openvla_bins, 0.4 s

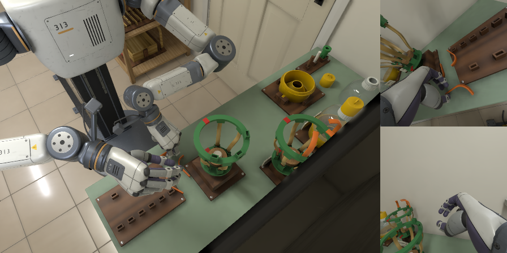R -38 90 566, 82 9 56, 46 46 -76, 17, tips 15 31 124, 24 62 125, 6 63 125, -10 41 66, -21 39 59. L -81 78 884, 0 45 89, -74 -60 31, 17, tips 15 -31 125, 24 -63 126, 6 -63 126, -10 -40 66, -21 -39 59. Base. Camera 812, 0 -53 -85

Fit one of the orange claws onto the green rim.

128 128 128 128 128 128 45 128 128 128 128 128 128 128 128 128 128 128 128 128 128 128 128 133 138 130 126 123 45 128 128 128 128 128 128 128 128 128 128 128 128 128 128 128 128 128 128
